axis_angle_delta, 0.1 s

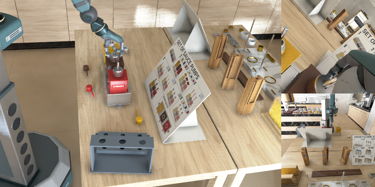R 245 -496 971, -8 -4 -100, 44 -90 0, 24, tips 15 20 124, 15 74 125, 6 44 74. Base. Camera -873 -885 1723, 75 16 -64, 27 -96 7

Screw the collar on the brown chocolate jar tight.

position: 0.0 0.0 0.0; rotation: -0.17 0.92 -0.36 0.1; gripper: 0.8; thumb: 0.2 2.6 -0.7; index: 0.3 -2.7 -0.7; middle: 0.0 0.0 -0.3
base: 0.0 0.0 0.0
